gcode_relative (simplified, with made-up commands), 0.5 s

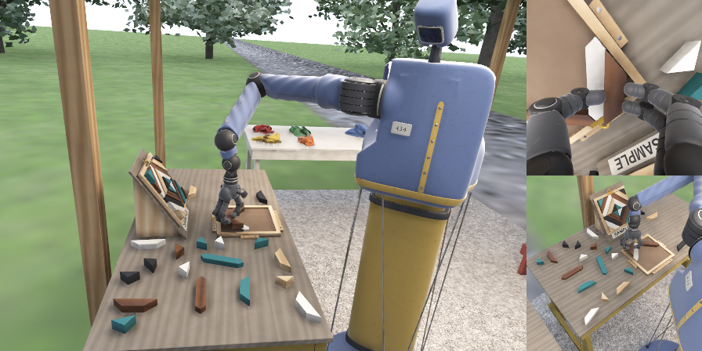R 267 -671 898, 0 0 -100, 99 -13 0, 25, tips 0 -24 159, 15 23 160, -15 23 160. Base. Camera 1479 119 1659, -83 -44 -35, -49 87 6

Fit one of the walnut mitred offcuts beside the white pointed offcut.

G91 G1 X-1.4 Y0.0 Z-12.0 A0.0 B-1.6 C-0.5 S11.0
